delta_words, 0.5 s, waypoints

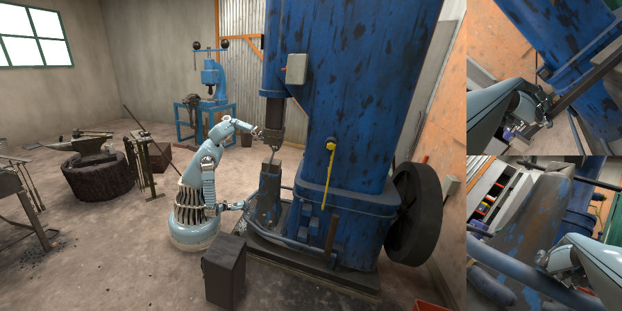R 132 1175 1523, 62 76 20, 78 -62 -8, 0, tips 42 102 98, 19 69 61, 5 63 68, -9 59 62, -21 57 57. L 376 732 1791, 16 99 2, -94 15 30, 11, tips 16 -74 127, 26 -101 128, 7 -102 127, -10 -64 57, -22 -62 51. Camera 1481, 0 40 91, 100 0 0

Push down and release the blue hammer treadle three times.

R down 47 near 1 tipaway 0t500501499i500500500m502499502r500499500l500500500 L right 1 down 1 tipaway 0 close 11t502489496i498507499m499507498r500500500l501500500
